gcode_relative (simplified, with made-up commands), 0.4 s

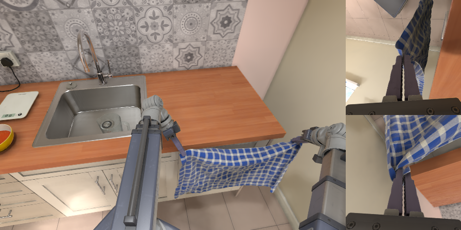R 745 -100 947, 46 27 -84, -27 95 16, 3. L 393 266 955, 2 -59 -81, 71 58 -41, 3. Camera 26 48 1611, 56 41 -72, 59 -81 0

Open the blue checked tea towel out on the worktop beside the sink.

T1 G91 G1 X-0.1 Y-1.0 Z-1.1 A-17.8 B-5.0 C30.4 S0.0
T2 G91 G1 X0.2 Y0.3 Z0.3 A0.2 B0.0 C0.0 S4.3
